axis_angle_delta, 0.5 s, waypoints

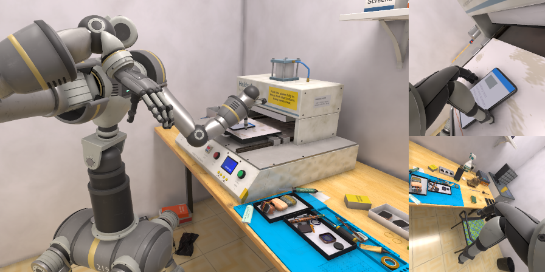R 443 -290 1171, 0 0 -100, 100 0 0, 81, tips 13 -10 103, 18 89 104, 3 90 105, -11 90 102, -24 88 86. L 460 490 927, -1 1 -100, 71 -71 -2, 78, tips 13 6 104, 20 -84 105, 5 -84 105, -8 -34 55, -18 -33 50. Camera 757 -771 1333, -34 88 -34, 93 36 -2

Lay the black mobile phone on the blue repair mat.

right position: 0.0 0.0 0.1
left position: 0.0 0.0 0.0; rotation: -0.59 -0.81 -0.03 0.3; gripper: 6.5; thumb: 0.0 -0.7 0.0; index: 0.0 0.7 0.0; middle: 0.0 0.6 0.0; little: 0.0 0.0 0.0
